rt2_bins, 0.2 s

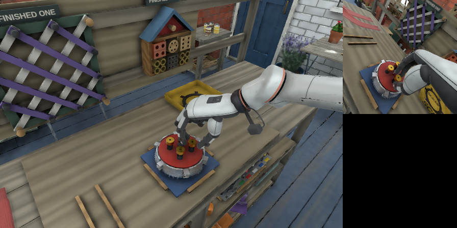R 548 29 128, 13 8 -99, 86 48 16, 29, tips 21 41 177, 34 92 178, 9 91 177, -14 57 93, -31 55 84. Base. Camera 238 390 614, 59 -51 -63, -63 -77 3

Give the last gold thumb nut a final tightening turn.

0 128 128 127 128 128 128 207 128 131 128 128 124 128 128 125 128 128 128 128 128 128 128 128 128 128
